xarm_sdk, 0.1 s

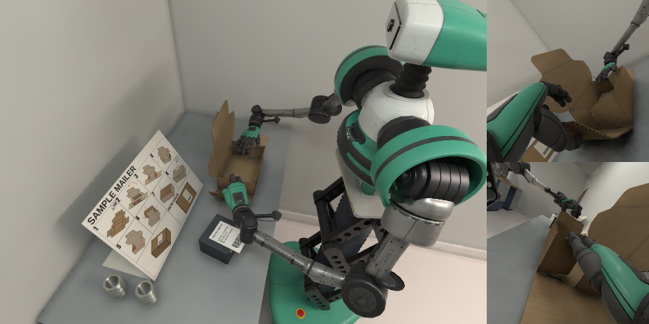R 353 -351 15, 4 55 -83, 29 79 54, 29, tips 55 104 74, 26 143 97, 5 153 102, -18 145 97, -40 122 85. L 411 -41 112, 21 -66 -72, -23 69 -69, 62, tips 15 -8 124, 24 -86 126, 7 -85 126, -10 -40 66, -21 -39 59. Base. Camera 370 601 878, 2 -72 -69, -100 -4 2
right.set_servo_cartesian([353.1, -351.1, 15.5, 147.2, -7.7, 164.6])
right.set_gripper_position(260)
right.move_thumb(55.2, 103.9, 74.1)
right.move_index(26.3, 143.1, 97.1)
right.move_middle(4.6, 153.3, 101.7)
right.move_ring(-17.6, 144.9, 97.1)
right.move_little(-40.2, 122.4, 85.4)
left.set_servo_cartesian([410.5, -41.0, 111.7, -136.4, -0.4, -162.1])
left.set_gripper_position(553)
left.move_thumb(15.1, -8.0, 124.5)
left.move_index(24.0, -85.5, 125.6)
left.move_middle(6.6, -85.4, 125.5)
left.move_ring(-9.7, -40.1, 65.9)
left.move_little(-21.3, -39.3, 59.3)
base.move(0.0, 0.0, 0.0)

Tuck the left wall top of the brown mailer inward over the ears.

right.set_servo_cartesian([351.5, -350.2, 8.7, 147.7, -9.2, 164.5])
right.set_gripper_position(269)
right.move_thumb(55.0, 102.8, 75.5)
right.move_index(26.8, 143.1, 97.4)
right.move_middle(4.1, 153.1, 102.1)
right.move_ring(-17.5, 145.1, 97.1)
right.move_little(-41.0, 120.0, 87.8)
left.set_servo_cartesian([411.4, -71.7, 111.5, -130.8, -0.3, -168.1])
left.set_gripper_position(550)
left.move_thumb(14.6, -8.1, 124.8)
left.move_index(23.5, -85.2, 125.6)
left.move_middle(6.5, -86.0, 125.7)
left.move_little(-21.1, -39.4, 59.3)
base.move(0.0, -0.1, 0.0)
